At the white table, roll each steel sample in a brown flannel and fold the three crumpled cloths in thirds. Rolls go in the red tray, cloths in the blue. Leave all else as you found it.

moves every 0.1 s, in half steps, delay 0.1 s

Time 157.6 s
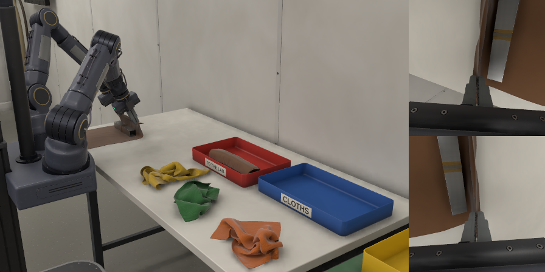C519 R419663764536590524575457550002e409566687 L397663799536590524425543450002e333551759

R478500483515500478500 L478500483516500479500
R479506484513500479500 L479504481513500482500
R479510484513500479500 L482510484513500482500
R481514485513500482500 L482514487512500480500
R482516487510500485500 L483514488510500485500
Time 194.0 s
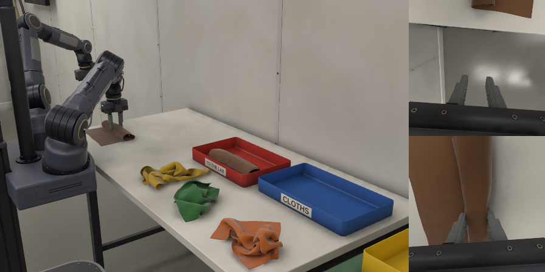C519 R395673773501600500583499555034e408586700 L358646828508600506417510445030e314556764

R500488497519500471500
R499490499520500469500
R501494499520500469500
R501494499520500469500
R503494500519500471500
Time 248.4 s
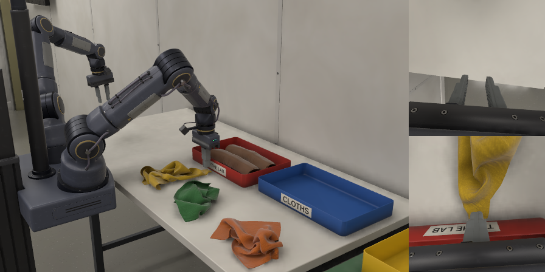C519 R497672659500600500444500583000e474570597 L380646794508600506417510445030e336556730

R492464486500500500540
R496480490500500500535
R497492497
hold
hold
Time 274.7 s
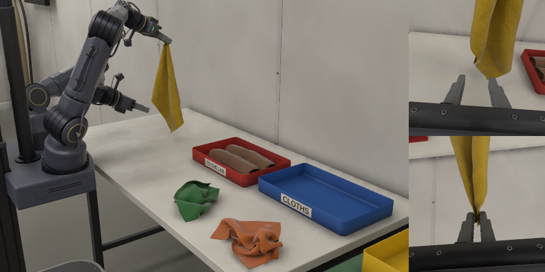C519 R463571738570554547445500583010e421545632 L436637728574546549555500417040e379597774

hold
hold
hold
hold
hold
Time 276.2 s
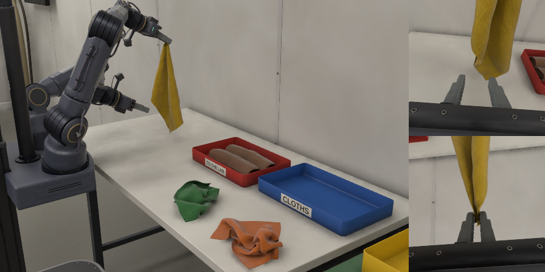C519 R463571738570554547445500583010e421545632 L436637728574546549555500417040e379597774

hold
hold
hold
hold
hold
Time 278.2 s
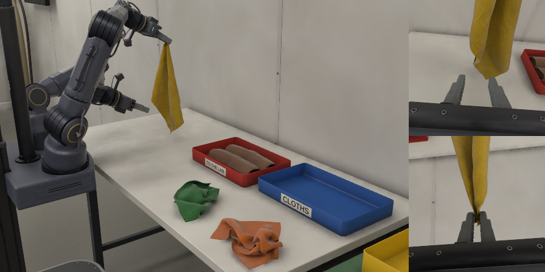C519 R463571738570554547445500583010e421545632 L436637728574546549555500417040e379597774

R504492493500522497500 L509512492502500496500e510488487
R504492493500524497500 L507510493503500497500e512488486
R502492493500524497500 L507510493503500497500e512488486
R502492493500524497500 L509512492502500496500e512490486
R503492492502524496500 L509512492502500496500e512490483
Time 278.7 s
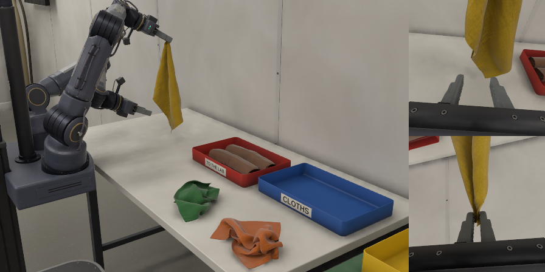C519 R464569737579552532461501592010e421545640 L438640726575542550555500417045e382594771

R504490493502524496500 L509512492503500497500e512490483
R503490492500524497500 L507510493503500497500e512490483
R502492493500524497500 L509512492502500496500e513490482
R502492493502522496500 L509512492502500496500e513492482
R502492493502524496500 L509512492503500497500e513496482
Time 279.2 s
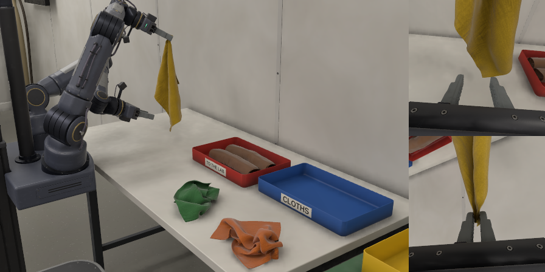C519 R465567735585550515482501598010e419547648 L441644725577539551556500417045e385591766

R503492492500524497500 L507512493503500497500e513502488
R502490493500524497500 L507512493
R502492493500524497500 L509512492502500496500
R500492492500522497500 L509512492502500496500
R500492492500522497500 L509512492503500497500
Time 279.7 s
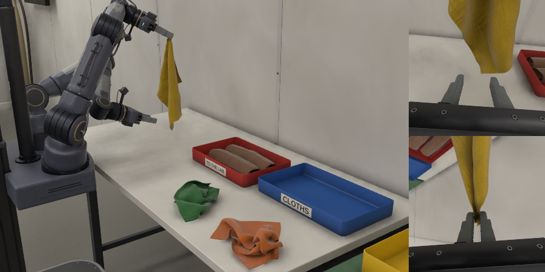C519 R466566734588548497504501600010e417549658 L444647723578536552556500417045e389592762

R500490492502522496500 L507510493503500497500
R502492493502524496500 L507510493502500496500
R502492493500522497500 L507510493502500496500
R499494496500514497500 L504506493
L500502497
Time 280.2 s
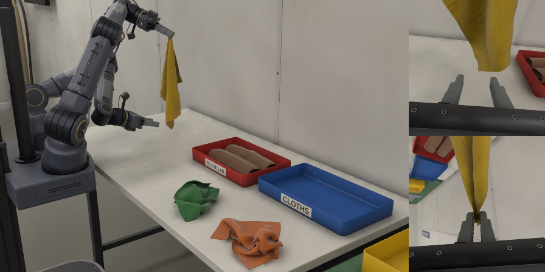C519 R467564732586546479524500597010e414553668 L446651722579532553556500417045e393595759

L499500499
hold
hold
hold
hold
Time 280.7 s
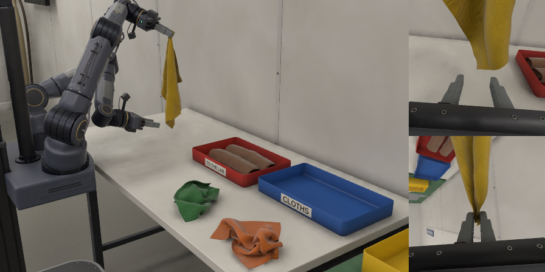C519 R467564732586545477526500597010e414553669 L446651721579532553556500417045e393595759

hold
hold
hold
hold
hold
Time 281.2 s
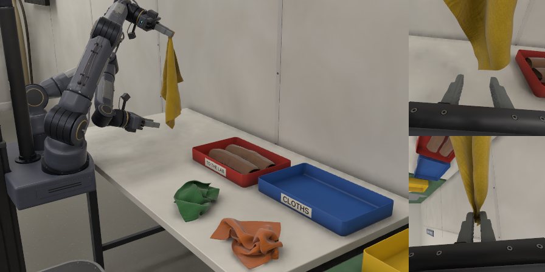C519 R467564732586545477526500597010e414553669 L446651721579532553556500417045e393595759

hold
hold
hold
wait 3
L508514503501500499487
L520530509
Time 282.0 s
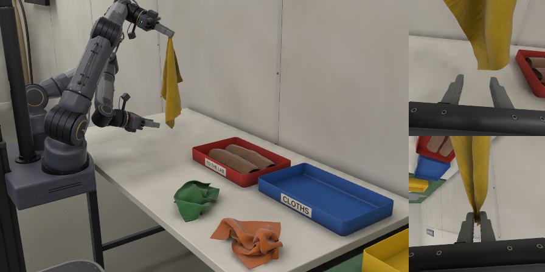C519 R467564732586545477526500597010e414553669 L447651721579532553556500417045e393595759

L527534510
L525526512e503522506
L525520512e498514513
L525512515e496506510
L528504518e493498510
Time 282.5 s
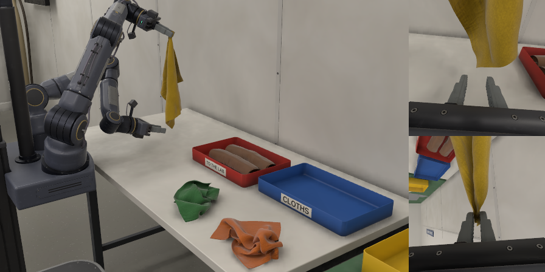C519 R467564732586545477526500597010e414553669 L454659725579531553556500417032e394600759

L529498519e491496511
L528496518e491500514
L527496516e493496510
L521494513e494496506
L514494509
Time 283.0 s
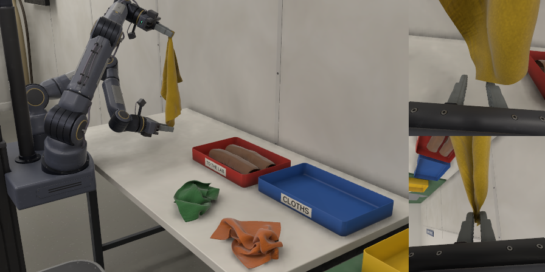C519 R467564732586545477526500597010e414553669 L461659730579531553556500417032e393600761

L508494506
L506494503
hold
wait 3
L501496499
L503494500500500500468
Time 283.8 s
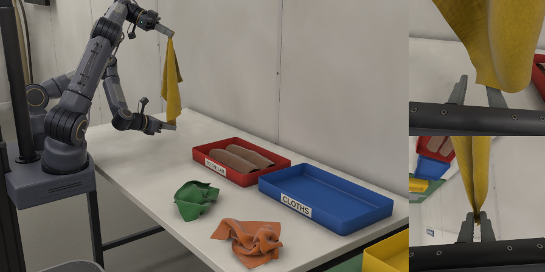C519 R467564732586545477526500597010e414553669 L463658731579531553556500417032e392599762

hold
hold
hold
hold
hold
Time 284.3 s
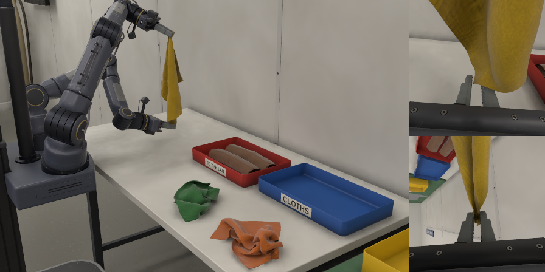C519 R467564732586545477526500597010e414553669 L464657731579531553556500417008e392599762

hold
hold
hold
hold
hold
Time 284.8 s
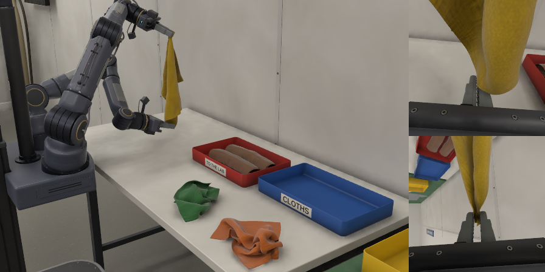C519 R467564732586545477526500597010e414553669 L464657731579531553556500417002e392599762

hold
Le503472483
Le507438458
Le507422441
L497498497500500503500e504426435
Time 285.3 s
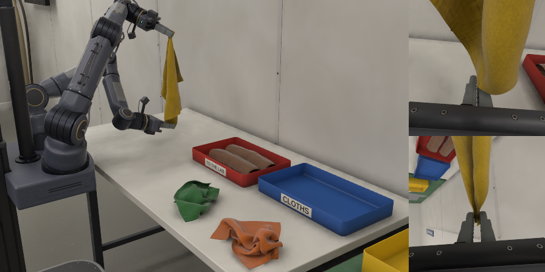C519 R467564732586545477526500597010e414553669 L464657731579531553555500417002e392592758

Le502430429
Le502438424
Le502444418
L499498499500500500500e500450417
Le498458414
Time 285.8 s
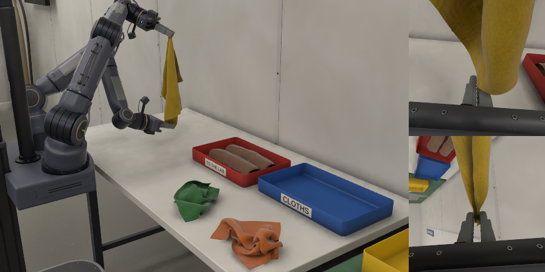C519 R467564732586545477526500597010e414553669 L464657731579532553555500417002e393575739

Le495464411
L497500500e495472411
Le494478409
Le492486408
Le491492406
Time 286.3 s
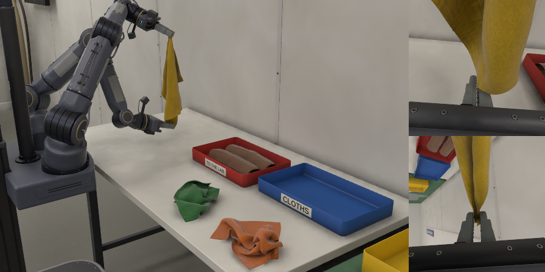C519 R467564732586545477526500597010e414553669 L464657731579532552555500417002e392566716

Le488500404
L499498499e487506405
Le485514403
R500506492503498503500 L497496500500500503500e485512423
R505522476508494509500 L493496504500502508500e484498466
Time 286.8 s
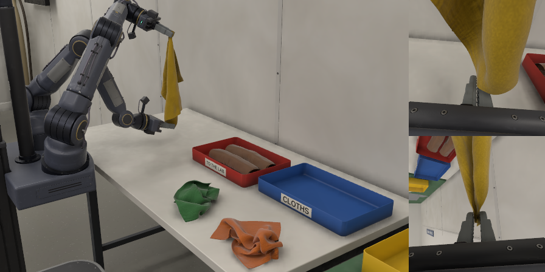C519 R467564732586545477526500597010e414553669 L464657731579532552555500417002e389566691

R508534462514492514500 L491494508501504516500e483482500
R508538459515490516500 L490492510502504517500
R507538461515490516500 L487490510501504516500
R505538462515492516500 L484488510500504517500
R504536463515492516500 L484486512501504518500
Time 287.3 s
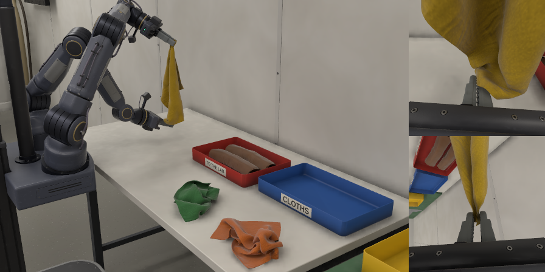C519 R469572723582556488519492598010e420548652 L462656733576540550552507415002e384562688

R502534465514490514500 L484484512501504518500
R501534466515490516500 L483484511501506516500
R499534470515490516500 L483482511501506516500
R499534470514496517500 L480480514504508518500
R498532469512504519500 L480478514505514523500
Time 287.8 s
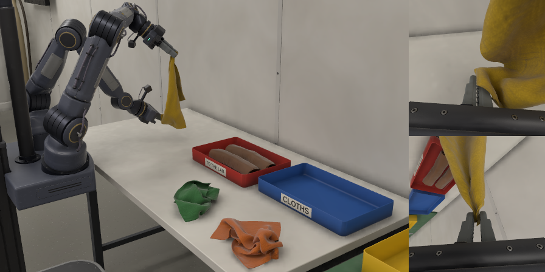C519 R470582715574567503513481597010e421545635 L458652736571552547547515413002e377556691

R495530469511510520500 L477478514507520524500
R495530469511512520500 L476476515509522524500
R496530467511512520500 L473472515509522524500
R498530466511512520500 L469470516509522524500
R495530469511512520500 L467468518509522524500
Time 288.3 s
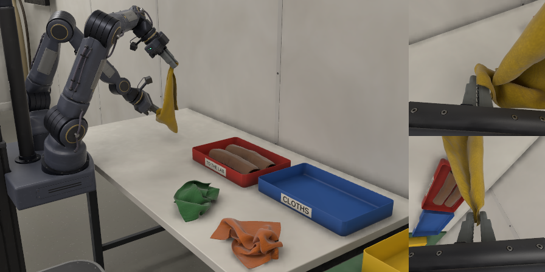C519 R470590706561579506524474593010e420544625 L452646740566564539526529408002e368549694

R494528470511512520500 L467466518508522526500
R494528470511512520500 L466462516508524526500
R495528472511512520500 L461460518509524524500
R494528473511512520500 L461458518509522524500
R491526476511512520500 L463458516509522524500
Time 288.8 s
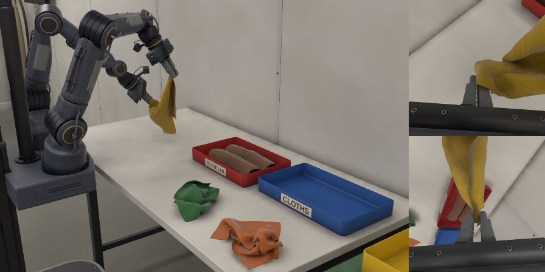C519 R469598698547588509539470587010e418544619 L443637745558575531499539408002e357543696

R491526479511512520500 L463456516511522526500
R489526483511512520500 L463456513509522524500
R489524486511512520500 L464454512508522526500
R488524487511512520500 L464454512508522526500
R486524491509514519500 L467454509508524523500
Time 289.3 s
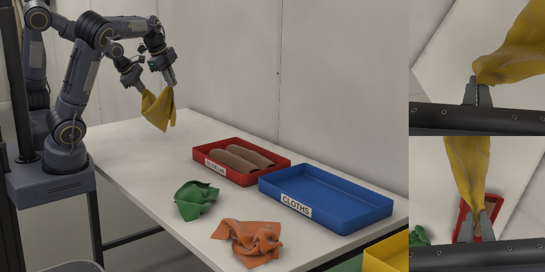C519 R467606693531594514554471579010e416544614 L434626748546585527471543415002e347540697

R486524491505518514500 L467452506507526521500
R486524491501520510500 L467446506505528520500
R486524494500520508500 L469444505504530518500
R486522494500518508500 L469440502502530517500
R487522493501518507500 L467440501502530517500
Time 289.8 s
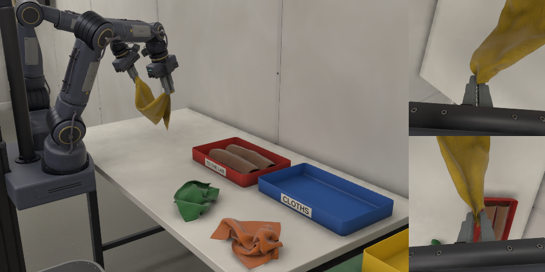C519 R464612691521597514569475568010e417544614 L426613750535591523444540427002e338537704

R490522493501520507500 L469438499504530518500
R490520493500520508500 L469434499502530520500
R490516496498516507500 L475446499501524516500
R492508497500508503500 L486472500501512507500
hold
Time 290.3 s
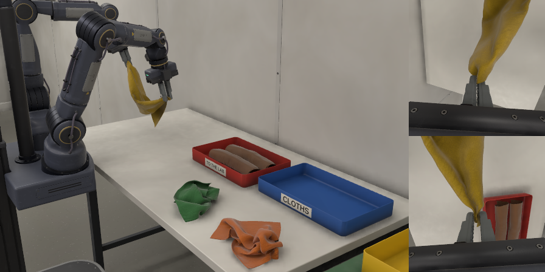C519 R462618689517598511581480555010e418545615 L418597751525595516421530446002e331536712

R499498499 L497500497
hold
hold
hold
hold
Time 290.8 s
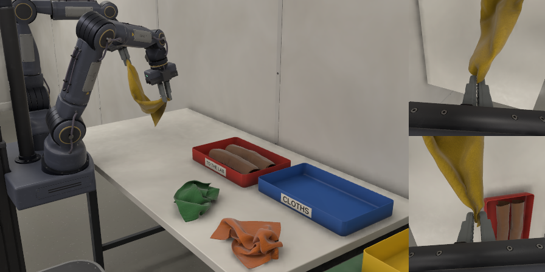C519 R462619689516598511582480554010e418545615 L418596751525595517421530447002e331536712

hold
R497498500
hold
hold
hold
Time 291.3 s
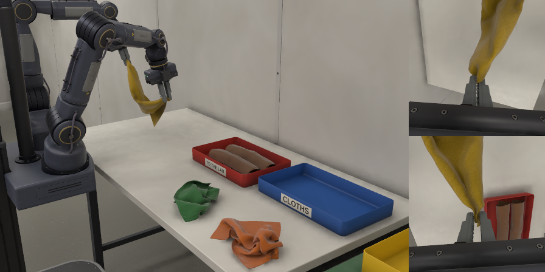C519 R462619689516598511582480554010e418545615 L418596750525595517421530447002e331536712

hold
hold
hold
hold
hold
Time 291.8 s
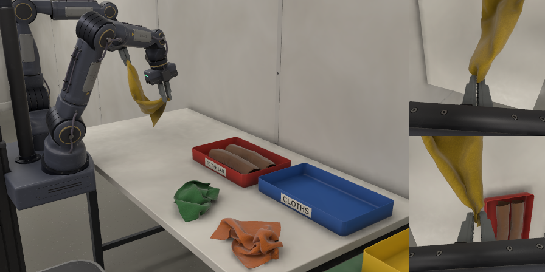C519 R462619689517598511582480554010e418545615 L418596750525595517421530447002e331536712

hold
hold
hold
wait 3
R483512522
R469524543
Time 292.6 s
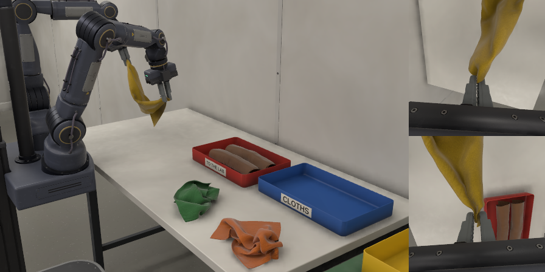C519 R462619690517598511582480554010e418545615 L418596750525595517421530447002e331536712

R469524546
R478516529500500500535
R488508514
hold
hold
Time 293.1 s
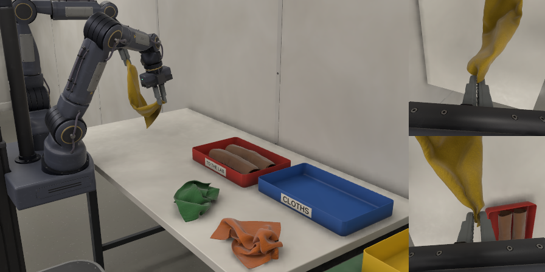C519 R456624698516598510582480554010e422546620 L418596751525595517421530447002e331536712

hold
hold
hold
hold
hold
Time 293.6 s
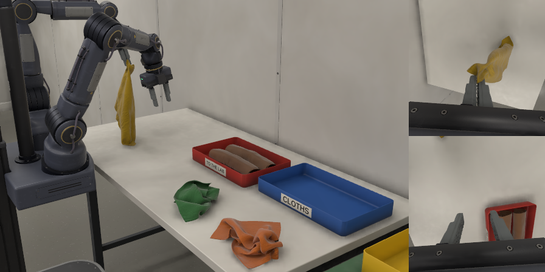C519 R456623698516598511582480554045e422546620 L418596751525595517421530447002e331536712

hold
R497498500501500501500
R494500500508500509500
R493502501515500516500
R490504501519498520500 L499496499
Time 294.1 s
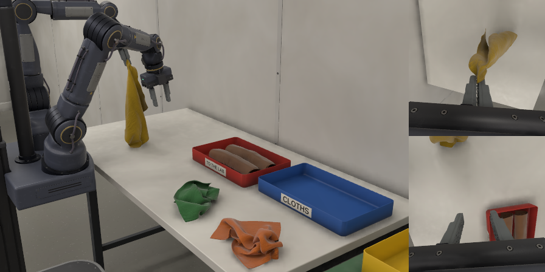C519 R456624698512598514582482554045e422546619 L418596751525595517421530447002e331536712

R490504501519498520500 L499494499501500499500
R490504501519500520500 L499490499503500497500
R490506501519500520500 L497488500
R489506500519498520500 L497484500502500496500
R489504500519498520500 L497480500e494500497
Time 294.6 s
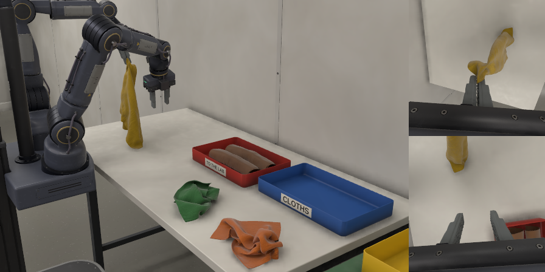C519 R454625698494595531585488552045e422547614 L418594751526595518421532447002e330536712

R489504503522498520500 L497476500503500497500
R487504507525496520500 L499472499503500497500
R486502508525496520500 L499470499
R486498511525496520500 L497468500502500496500
R483500514525498520500 L499464501
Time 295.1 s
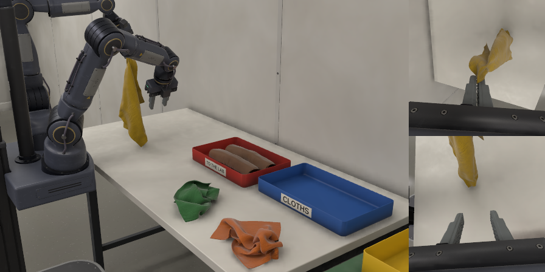C519 R451626700476584549585493552045e424549610 L418587750528594519422534448002e328536712

R481500515525498520500 L497462500503502497500
R481500518525496520500 L497462500503502497500
R481498521525496520500 L497460497
R480498522525496520500e540534484 L497460500501500499500
R477496522525496520500e541538483 L497462500503500497500
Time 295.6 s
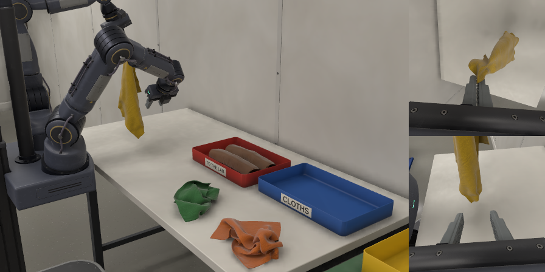C519 R447626705461565565584497554045e431554607 L418578750531593521423537449002e326536713

R477496522525498520500 L497474500
R478496524522498520500
R487498515514498512500 L497498500
R494498506
hold
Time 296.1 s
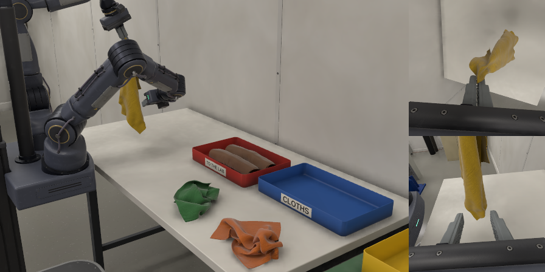C519 R443626710451546574583500555045e441564603 L418573750532592522423539449002e327536713

R497498500500500500500
hold
hold
hold
L496498501
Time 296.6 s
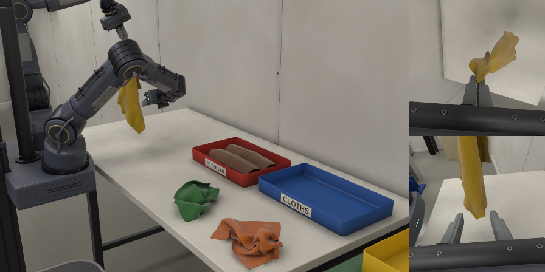C519 R443626710451545574583500555045e441564603 L418573750532592522423539449002e327536713

hold
hold
hold
hold
hold
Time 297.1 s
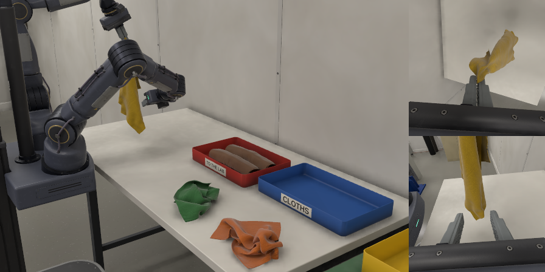C519 R442626710451546574583500555045e441564603 L418573751532592522423539449002e326536713

hold
hold
hold
hold
hold
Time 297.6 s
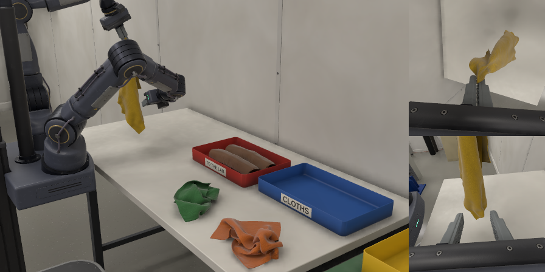C519 R443626710451546574583500555045e441564603 L418573751532592522423539449002e326536713

hold
hold
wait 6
R509482530501492501481
R517466561501484501500
R520462575501478501500
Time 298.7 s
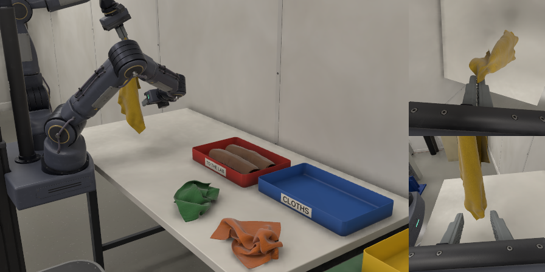C519 R443625712449545573582500557045e442565605 L418573750532592522423539449002e326536713

R514466570501478501500
R510468562501480501500
R506472558503482500500
R500478552504480502500
R493482548503480503500
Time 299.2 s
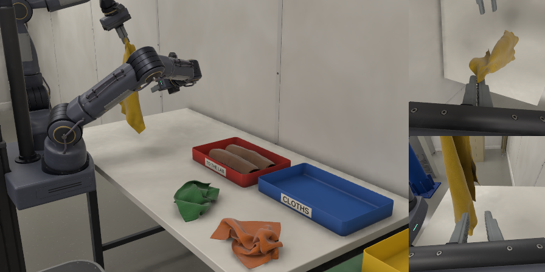C519 R448616729435544563570500571026e453572623 L418573751532592522423539449002e326536713

R488488539501480501500
R481490535501482501500
R478496532501488501500
R475500529
R473502523
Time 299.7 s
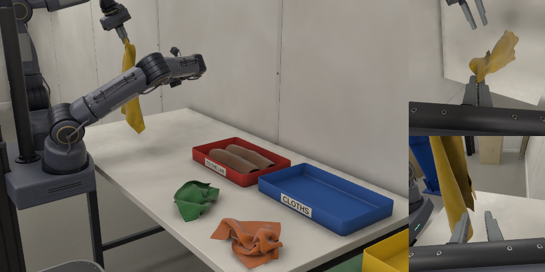C519 R444614740425541552557501582026e456579639 L418573751532592522423539449002e326536713

R468504519
R464508515
R462512512 L499500499
R474508505
R490502501
